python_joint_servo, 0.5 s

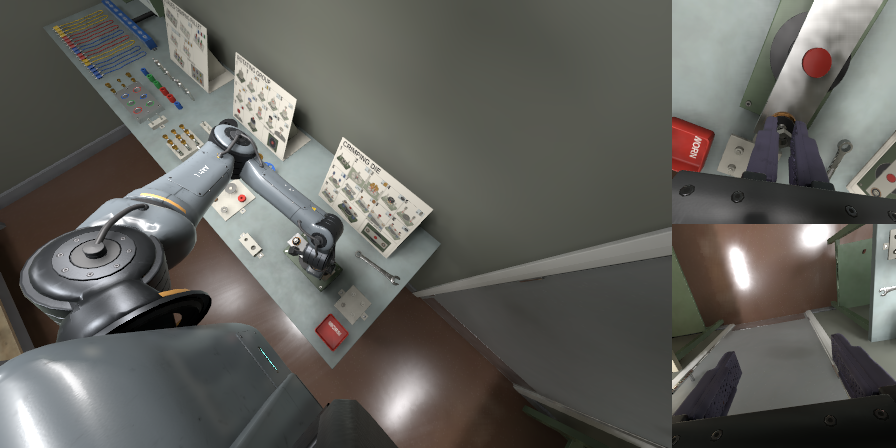R joints 4 136 -4 108 -73 44 112, 355 -504 611, 0 0 -100, 0 100 0, 94. L joints 58 41 -105 117 -67 -38 86, 267 173 136, 1 0 -100, 97 25 1, 16. Torso joints 684. Base. Head 45 69. Camera 200 39 931, 26 26 -93, 71 -71 0
right.servo_j([0.070, 2.381, -0.067, 1.892, -1.282, 0.766, 1.951])
right.gripper.move(0.094)
left.servo_j([1.008, 0.722, -1.826, 2.047, -1.172, -0.663, 1.503])
left.gripper.move(0.016)
torso.move(0.684)
base.move(0.000, 0.000, 0.000)
head.move(0.784, 1.200)

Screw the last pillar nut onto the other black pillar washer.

right.servo_j([0.070, 2.382, -0.067, 1.891, -1.282, 0.767, 1.950])
left.servo_j([0.984, 0.714, -1.833, 2.009, -1.130, -0.674, 1.457])
left.gripper.move(0.012)
head.move(0.781, 1.200)
